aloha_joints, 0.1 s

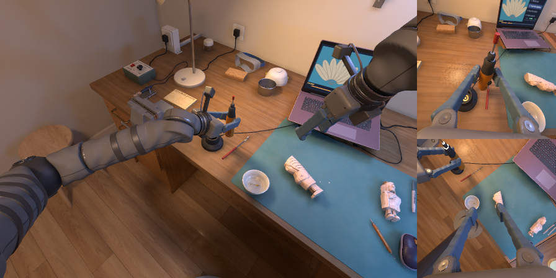R joints 97 62 -85 130 -125 99 12, 465 -221 289, 31 13 -94, 44 -90 2, 49. L joints 50 31 -68 106 38 -52 -129, 621 -30 154, 66 -57 -49, -65 -76 0, 31. Camera 97 6 663, 64 5 -76, 8 -100 0
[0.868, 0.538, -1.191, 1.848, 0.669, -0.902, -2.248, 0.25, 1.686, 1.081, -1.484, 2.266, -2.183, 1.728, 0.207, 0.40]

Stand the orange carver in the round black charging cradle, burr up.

[0.876, 0.634, -1.197, 1.851, 0.698, -0.812, -2.298, 0.00, 1.685, 1.096, -1.478, 2.283, -2.181, 1.728, 0.221, 0.40]
